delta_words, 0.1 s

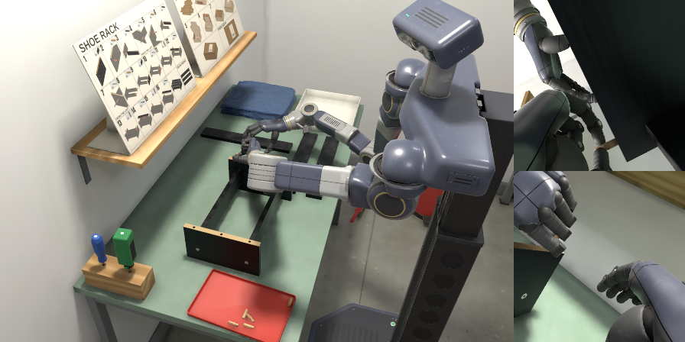R 3 980 1397, -55 81 -21, -81 -57 -9, 80, tips 15 -1 124, 21 94 125, 4 95 125, -13 95 122, -28 96 107. L -70 940 1294, -80 32 50, -54 -4 -84, 0, tips 18 -35 106, 21 -53 108, 7 -45 62, -10 -43 56, -22 -41 51. Base. Camera 1093, 0 62 79, 100 0 0

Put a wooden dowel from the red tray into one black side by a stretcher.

R right 0 open 1t500500500i500500500m500499500r500500500l500500500 L right 0 tipaway 0 open 1t500502500i500499500m500500500r500500500l501501501 B500500500
